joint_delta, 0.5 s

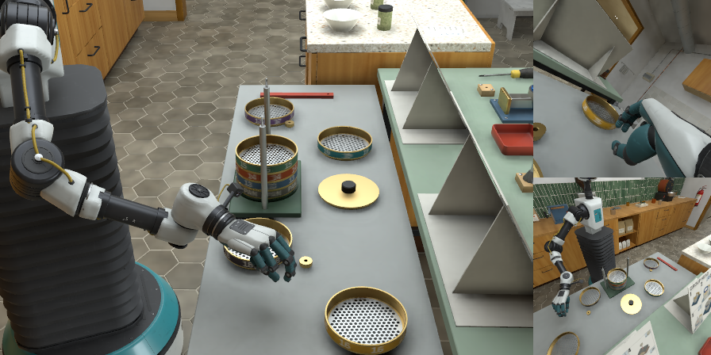R joints -13 55 73 -33 -34 107, 413 -699 77, 35 -44 -83, 51 -65 56, 22, tips 15 28 124, 24 65 125, 7 65 125, -10 41 65, -21 39 59. Torso joints 328. Base. Camera 120 -1560 878, 25 81 -54, 95 -31 -2

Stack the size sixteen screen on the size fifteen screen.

R497501505501496500499t500500500i500500500m500500500r500500500l501500499 B502425540
